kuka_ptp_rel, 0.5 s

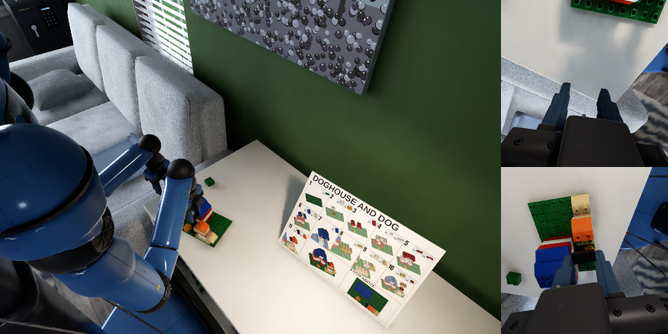R joints -42 4 109 0 -110 110, 361 34 131, 3 2 -100, -93 -37 -4, 31. L joints 9 -11 114 0 -102 -80, 359 261 73, 0 1 -100, -95 -32 0, 41. Torso joints 703. Base. Camera 126 -548 978, 45 53 -72, 76 -65 0

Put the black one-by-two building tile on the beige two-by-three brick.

R: PTP_REL {A1 -0.54, A2 0.34, A3 -6.15, A4 0.14, A5 3.57, A6 2.23}
R: GRIP(0.0)
L: PTP_REL {A1 0.10, A2 -0.06, A3 0.05, A4 0.03, A5 0.03, A6 -0.09}
